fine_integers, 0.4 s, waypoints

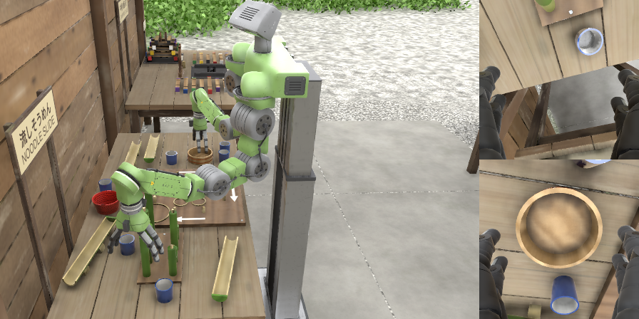R 256 -519 89, 0 1 -100, -17 99 1, 126, tips 18 -74 147, 18 74 147, -18 74 147, -18 -74 147. L 453 457 209, 0 0 -100, -95 30 0, 126, tips 18 74 147, 18 -74 147, -18 -74 147, -18 74 147. Base. Camera 253 1528 1086, -9 -88 -47, -100 8 3
25586,-51876,8903,2673,-31266,-119,12610,1842,-7385,14667,1842,7366,14673,-1842,7366,14673,-1842,-7367,14673,45311,45690,20919,-18523,25347,1,12610,1842,7401,14657,1842,-7408,14653,-1842,-7409,14653,-1842,7408,14653,0,0,0

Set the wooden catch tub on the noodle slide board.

25559,-51843,8355,2663,-31281,-88,12610,1842,-7381,14669,1842,7362,14675,-1842,7362,14675,-1842,-7362,14675,45293,45719,20882,-18528,25353,-8,12610,1842,7402,14656,1842,-7410,14652,-1842,-7410,14652,-1842,7410,14652,-19,-19,0
